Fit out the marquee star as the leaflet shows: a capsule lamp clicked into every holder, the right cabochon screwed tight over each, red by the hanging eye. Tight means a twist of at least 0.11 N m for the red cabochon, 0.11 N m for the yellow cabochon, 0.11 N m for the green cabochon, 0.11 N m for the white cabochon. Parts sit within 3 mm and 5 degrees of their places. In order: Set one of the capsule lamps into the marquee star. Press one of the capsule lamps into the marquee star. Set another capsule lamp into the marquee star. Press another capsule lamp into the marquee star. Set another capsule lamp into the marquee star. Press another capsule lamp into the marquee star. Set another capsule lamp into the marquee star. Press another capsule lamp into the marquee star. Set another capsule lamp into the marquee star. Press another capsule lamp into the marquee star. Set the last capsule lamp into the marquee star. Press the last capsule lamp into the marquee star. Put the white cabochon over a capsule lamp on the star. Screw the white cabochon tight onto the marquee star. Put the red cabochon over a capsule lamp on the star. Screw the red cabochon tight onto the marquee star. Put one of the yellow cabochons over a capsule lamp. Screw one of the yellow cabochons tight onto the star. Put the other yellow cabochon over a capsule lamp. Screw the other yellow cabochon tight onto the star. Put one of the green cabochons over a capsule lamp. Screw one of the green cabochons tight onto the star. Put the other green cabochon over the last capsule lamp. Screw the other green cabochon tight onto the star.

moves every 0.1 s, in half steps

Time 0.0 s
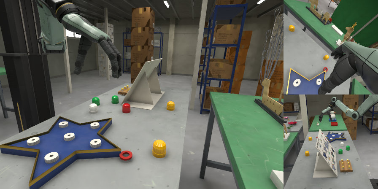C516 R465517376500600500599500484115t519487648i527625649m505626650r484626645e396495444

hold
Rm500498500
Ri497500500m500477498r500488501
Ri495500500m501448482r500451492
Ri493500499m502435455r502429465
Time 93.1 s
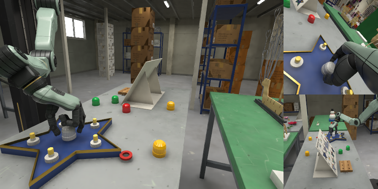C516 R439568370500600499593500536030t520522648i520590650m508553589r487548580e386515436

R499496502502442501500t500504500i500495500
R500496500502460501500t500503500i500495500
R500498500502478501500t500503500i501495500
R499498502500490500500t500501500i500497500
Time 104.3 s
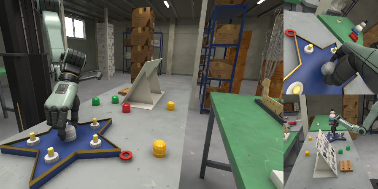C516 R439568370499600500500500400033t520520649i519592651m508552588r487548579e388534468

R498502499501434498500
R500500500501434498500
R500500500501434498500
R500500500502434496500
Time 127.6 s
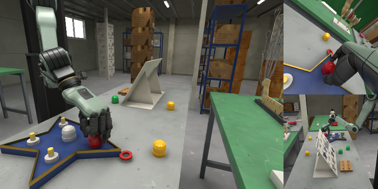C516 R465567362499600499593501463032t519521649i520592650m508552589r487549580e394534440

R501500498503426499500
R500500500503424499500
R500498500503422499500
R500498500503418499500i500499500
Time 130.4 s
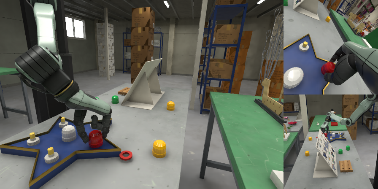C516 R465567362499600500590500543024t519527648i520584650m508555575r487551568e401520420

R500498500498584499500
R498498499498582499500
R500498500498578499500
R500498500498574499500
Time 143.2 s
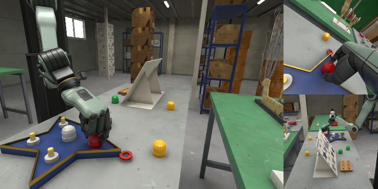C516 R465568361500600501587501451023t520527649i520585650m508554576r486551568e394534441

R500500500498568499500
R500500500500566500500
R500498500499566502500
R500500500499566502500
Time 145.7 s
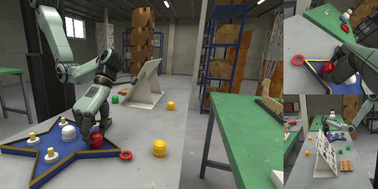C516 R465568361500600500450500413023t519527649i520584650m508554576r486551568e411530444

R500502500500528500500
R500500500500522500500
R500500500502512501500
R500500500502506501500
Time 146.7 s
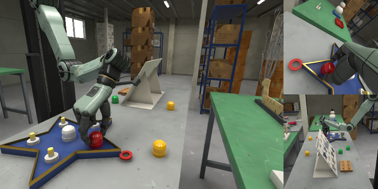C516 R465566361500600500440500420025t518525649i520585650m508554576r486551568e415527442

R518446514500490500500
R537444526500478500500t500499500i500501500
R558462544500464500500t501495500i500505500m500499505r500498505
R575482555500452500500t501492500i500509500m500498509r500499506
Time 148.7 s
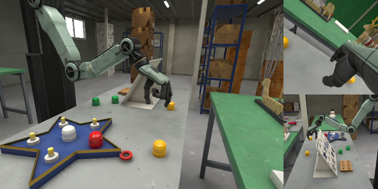C516 R520554412500600499595500469039t519516648i520596650m508552590r486549580e419529453

R536500554503444499500
R534502558503442499500
R533500561503442499500
R535500562503444499500
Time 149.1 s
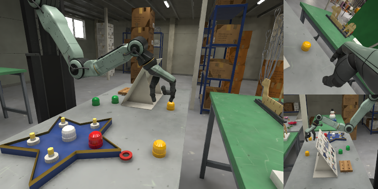C516 R528554425500600500599500512039t519516648i520596650m508552590r486549580e425525452

R535500567502444501500
R535502571502444501500
R536502574503444499500
R539504579503444499500
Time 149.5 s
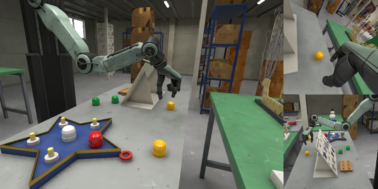C516 R535555441499600500585501553039t519516648i520596650m508552590r486549580e435518452

R540510580501448498500
R539518577501456498500
R528524557502468501500
R515524532502480501500
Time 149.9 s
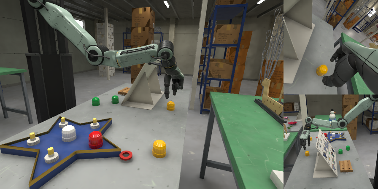C516 R543559457499600500562501579039t519516648i520596650m508552590r486549580e447508455

R506516511
R501504503501498498500
hold
hold
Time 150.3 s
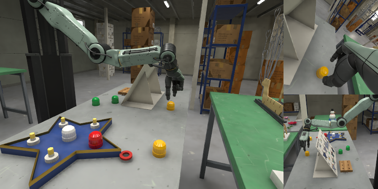C516 R544560459500600500558500581039t519516648i520596650m508552590r486549580e448506455

R500524500t500502500i499498500
R500546500i500498500
R498552499t501507500i501494500m500500498r500500498
R501544498t500502500i500498500m499500500r500499500
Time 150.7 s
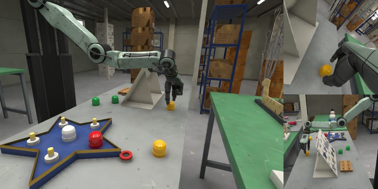C516 R544569459500600500559500581035t519518649i520593650m508552589r486549579e448506455

R501530498t500504500i499495500
R500516500t500503500i499495500m500500501r500500501
hold
Rt500504500i500495500
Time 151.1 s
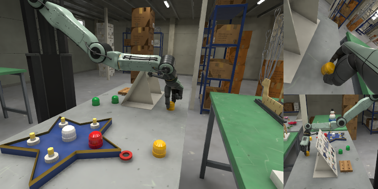C516 R544573459500600500559500581028t519523649i519588650m508552589r486548580e449505455

R500500500t500504500i500495500
Rt500504500i500495500
Rt500499500i500499500
Rt501503499i501495499m500500499r500500499
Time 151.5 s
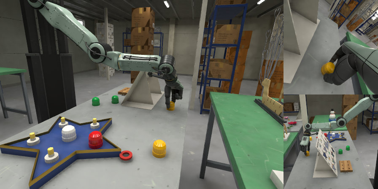C516 R544573459500600500559500581025t519524649i520585650m508552589r486548580e449506455

R500498500t501508499i501491498m500500497r500500497
R500482500t501512498i502489498m500500496r500500496
R498460499i501490498m500500496
R494434493500502500500t500512498i501489498m500500496r500500497
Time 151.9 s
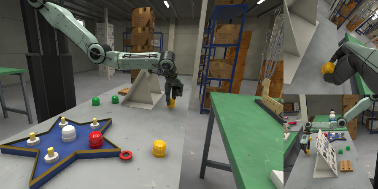C516 R544567459500600500559500581023t520526648i520584650m508552585r486549576e448506455

R485420485500504500500m500500496r500500497
R465426464500506500500m500500496r500500497
R445444440501508503500i502488498m500500496r500501497
R433466427501510503500m500500496r500501497
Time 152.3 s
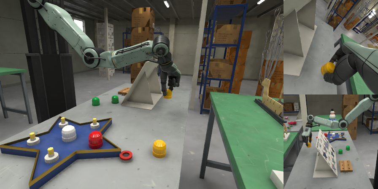C516 R535552449501600500563500577023t520526648i520584650m508552580r486549572e442512452

R428482422502512501500
R426492422501512503500m500501497r500501497
R428498422501512503500
R428500422499514502500
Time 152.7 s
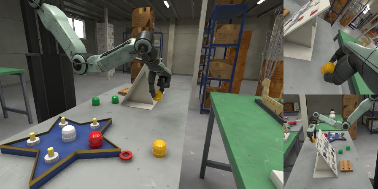C516 R519551432501600500571499571023t520526648i520584650m508553577r486550569e431519446

R426500422499514502500t501511498m500501499r500502498
R426500422501514503500
R427502420501514503500
R427502420499516502500
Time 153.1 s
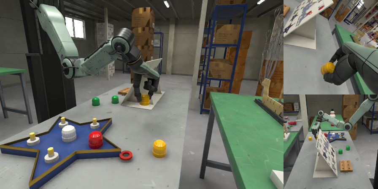C516 R503551414501600501578499562024t520526648i520584650m508554576r486552567e420524441

R428500422499516502500
R428500424499516502500
R428500422499516502500
R428500422499516502500
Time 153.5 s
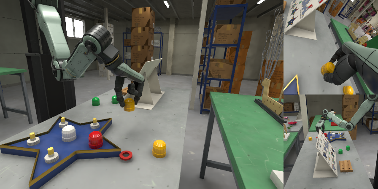C516 R487551397500600500585499552024t520526648i520584650m508554576r486552567e411526436

R428500422499516502500
R426500422499514502500
R428500422499514502500
R428500422500516500500
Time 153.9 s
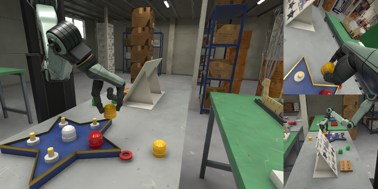C516 R472551379500600501591499542024t520526648i520584650m508554576r486552567e404526429

R428500424500514500500
R428500424499514502500
R430500423499514502500
R430500423497512501500
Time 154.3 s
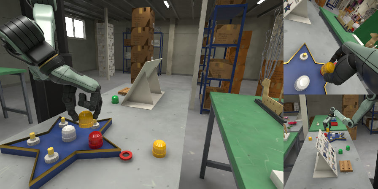C516 R456551362501600501595499532024t520526648i520584650m508554576r486552567e397523422

R428504424497510501500
R431508426499508502500
R437512433499508502500
R455518451
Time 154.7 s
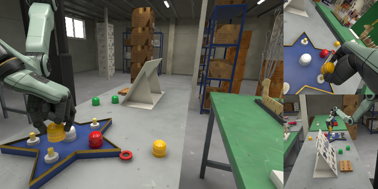C516 R441553346500600501597500525024t520526648i520584650m508554576r486552567e391519413

R473522471497504501500
R488514488
hold
R502500501500500500500
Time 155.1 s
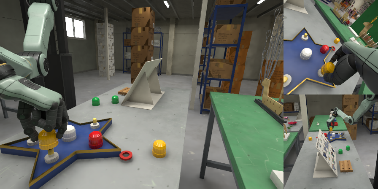C516 R439556343500600500597500524024t520526648i520584650m508554576r486552567e389518412

hold
hold
R500514500
R502530501
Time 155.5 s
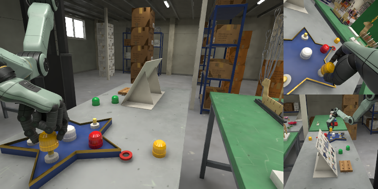C516 R439558343500600500597500524024t520526648i520584650m508554576r486552567e389518412

R502536501
R500532500
R500524500
R500516500
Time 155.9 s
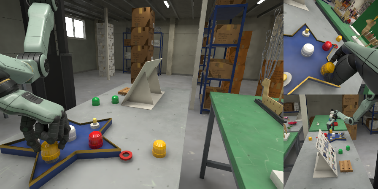C516 R439564343500600501597500524024t520526648i520584650m508554576r486552567e389519413

R499514502
R500514500
R500508500
hold
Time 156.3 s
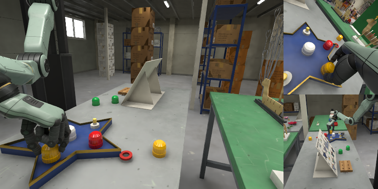C516 R439566343500600500597500524024t520526649i520583650m508554576r486552567e389519413

hold
R500502500500536500500
R500504500500572500500
R500502500500580500500
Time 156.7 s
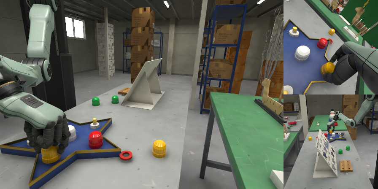C516 R439566343500600500600500490024t520526649i520583650m508554576r486552567e387525420

R500502500500578500500
R500504500499578502500
R500504500497576501500
R500502500498572499500
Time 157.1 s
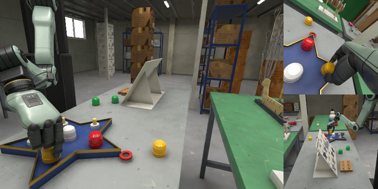C516 R439567343500600500578500437024t520526648i520583650m508554576r486552567e386533435

R500502500500570500500
R500504500499568502500
R500502500499566502500
R500502500499566502500
